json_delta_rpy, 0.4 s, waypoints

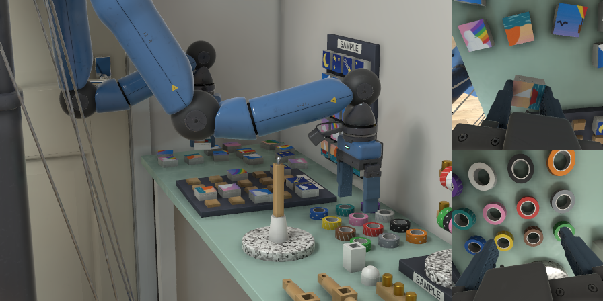R 549 -362 77, 0 0 -100, 0 -100 0, 94. L 394 180 78, 0 0 -100, 95 -32 0, 41. Base. Camera -149 -1628 568, 31 91 -26, 95 -32 -1

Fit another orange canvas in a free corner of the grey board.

{"right": {"position": {"x": 0.1, "y": 0.0, "z": 0.2}}, "left": {"position": {"x": -18.0, "y": -36.9, "z": 0.3}, "rotation": {"roll": -0.1, "pitch": -0.2, "yaw": -43.4}, "grip": 0.33}, "base": {"forward": -0.1, "left": -0.2, "turn_left": 0.0}}
